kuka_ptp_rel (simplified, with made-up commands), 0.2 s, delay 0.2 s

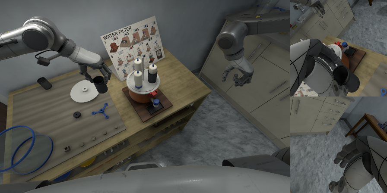R joints 91 79 -108 99 -94 96 -24, 490 -465 205, 0 0 -100, -51 -86 0, 42, tips 14 22 134, 26 79 135, 7 80 135, -11 44 71. L joints 62 70 -55 127 105 -60 -25, 509 157 257, -2 1 -100, 2 100 1, 42, tips 14 -21 134, 26 -79 136, 7 -79 135, -11 -47 60. Torso joints 777. Base. Head -6 56. Camera 127 -8 664, 56 -6 -83, -10 -100 0

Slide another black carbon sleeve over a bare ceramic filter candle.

R: GRIP(42.0)
L: PTP_REL {A1 4.41, A2 -5.33, A3 -1.43, A4 -3.08, A5 -6.70, A6 -0.68, A7 12.64}
L: GRIP(27.1)
L: SET_index({index_x 1.0, index_y -0.3, index_z -0.5})
